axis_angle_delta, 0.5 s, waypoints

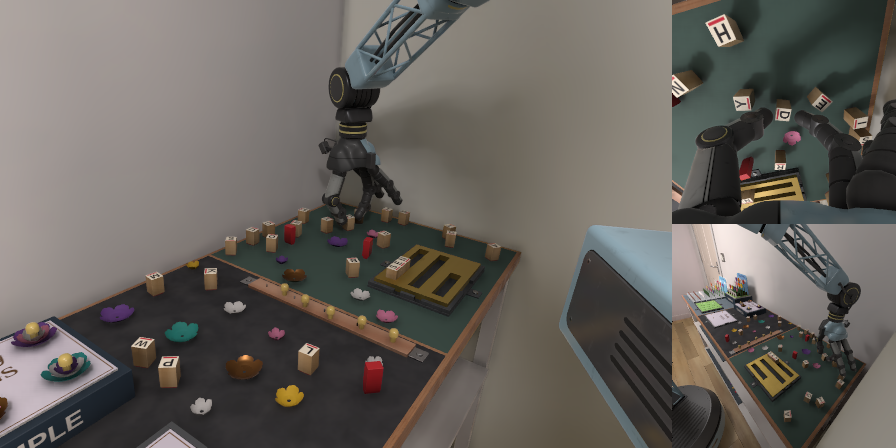R 848 406 41, 2 -5 -100, 72 -69 5, 29, tips 0 -27 176, 30 124 157, 0 25 178, -30 124 157. Base. Camera -102 374 394, 93 6 -37, 9 -99 6

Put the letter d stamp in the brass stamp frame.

position: 0.0 0.1 -0.1; rotation: 0.59 -0.80 -0.03 0.1; gripper: 1.9; thumb: 0.0 0.5 0.0; index: 0.0 0.0 0.0; middle: 0.0 -0.5 0.0; ring: 0.0 0.0 0.0
base: 0.0 0.0 0.0
